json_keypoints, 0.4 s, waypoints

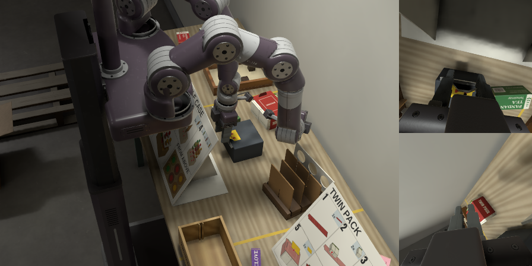R 518 -114 168, 56 64 -52, -34 -40 -85, 12. L 273 -34 99, -8 0 -100, -4 100 0, 44. Base. Camera -158 -1161 1316, 21 67 -71, 95 -30 0
{"right": {"points": [450.6, -190.8, 230.2, 523.6, -107.5, 181.3, 513.0, -120.1, 154.3]}, "left": {"points": [281.8, -34.1, 218.3, 271.2, -2.4, 98.7, 274.0, -66.3, 98.6]}, "base": [0.0, 0.0, 0.000]}

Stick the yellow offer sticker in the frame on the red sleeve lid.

{"right": {"points": [451.1, -191.2, 229.8, 524.1, -108.0, 181.0, 513.4, -120.5, 154.0]}, "left": {"points": [301.0, -33.5, 254.6, 283.5, -1.9, 135.8, 286.3, -65.7, 135.6]}}
